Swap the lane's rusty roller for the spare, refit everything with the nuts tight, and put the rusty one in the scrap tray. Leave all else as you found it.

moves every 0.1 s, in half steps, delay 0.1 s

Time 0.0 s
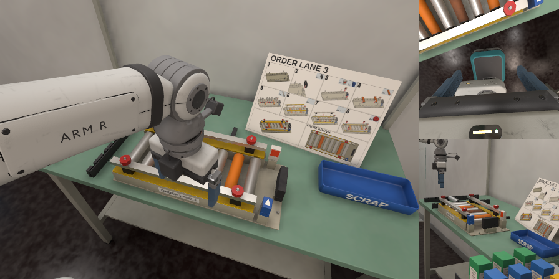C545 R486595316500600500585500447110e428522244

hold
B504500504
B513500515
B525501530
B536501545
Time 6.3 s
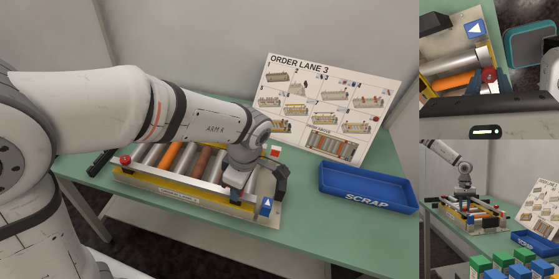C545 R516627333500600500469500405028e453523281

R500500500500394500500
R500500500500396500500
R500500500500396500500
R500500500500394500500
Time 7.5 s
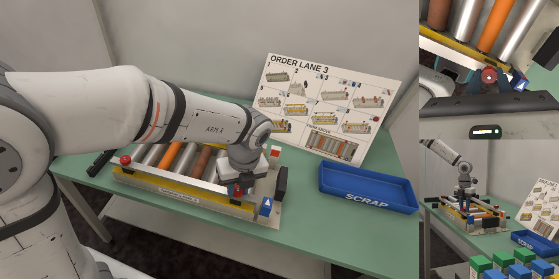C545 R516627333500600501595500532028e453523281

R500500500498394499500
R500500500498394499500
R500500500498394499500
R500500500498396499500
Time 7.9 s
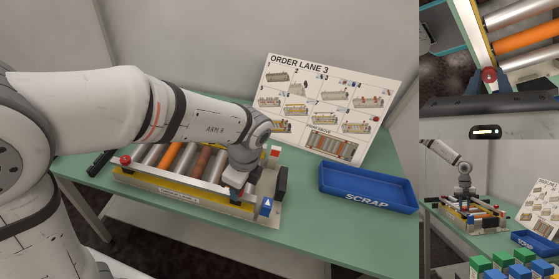C545 R516627333500600500536500593028e453523281

R500500500498396499500
R500500500498400499500
R500500500500428500500
R500500500500462500510
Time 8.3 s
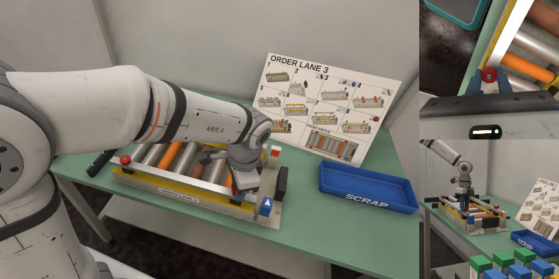C545 R516627333500600500471500596028e453523281

hold
R500500500500496500500
hold
R498500499500508500500
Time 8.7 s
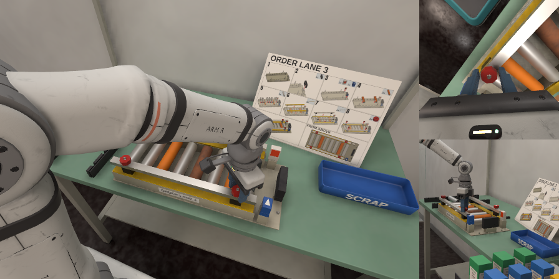C545 R516627333500600500455500589038e453523281

R500500500500548500500
R500498500500588500500
R500498500500608500500
R500500500500614500500
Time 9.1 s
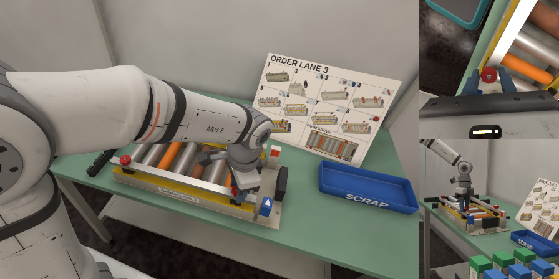C545 R516627333500600500486500599038e453523281

R500500500500614500500
R500500500500614500500
R500500500500614500500
R500500500500614500500
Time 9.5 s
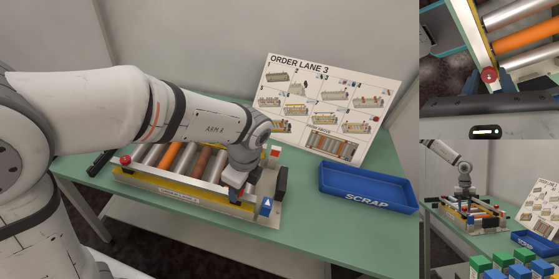C545 R516626333500600501572500570038e453523281

R500500500500614500500
R500500500500614500500
R500500500500614500500
R500500500500612500500
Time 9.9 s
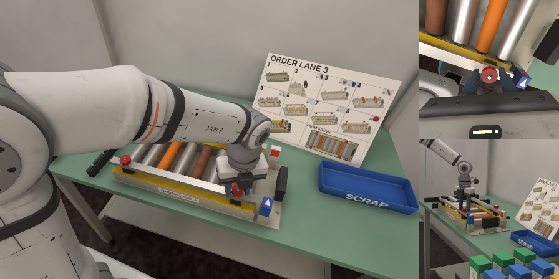C545 R516627333500600500600500504038e453523281

R500498500500612500500
R500498500500614500500
R500500500500614500500
R500500500502614501500
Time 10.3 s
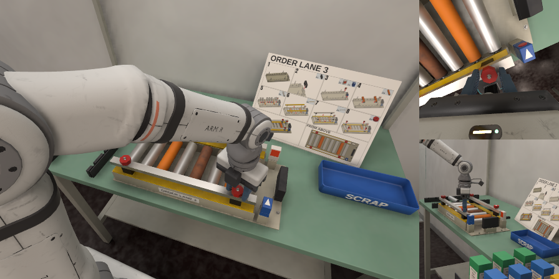C545 R516626333500600500570500429038e453523281

R500500500502614501500
R500500500500614500500
R500500500500614500500
R500500500500614500500
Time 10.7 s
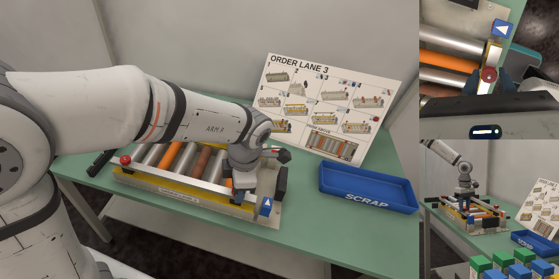C545 R516627333500600500494500400038e453523281

R499500497500614500500
R500500500500612500500
R500500500501612498500
R500500500501614498500
